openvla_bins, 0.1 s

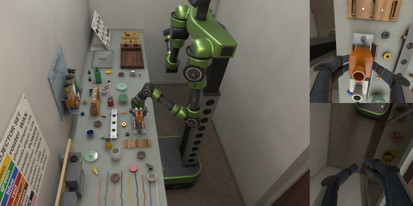R 168 -475 2160, -7 72 69, -89 27 -37, 15, tips 0 -16 146, 12 15 147, -12 15 147. L -112 81 1577, 0 71 70, -99 8 -7, 41, tips 0 28 144, 12 -30 146, -12 -30 146. Base. Camera 1288, 7 -72 -69

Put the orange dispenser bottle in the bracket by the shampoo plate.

128 128 128 128 128 128 30 128 128 128 128 128 128 128 128 128 128 129 129 128 128 128 54 128 128 128 128 128 128 128 128 128 128 128 128
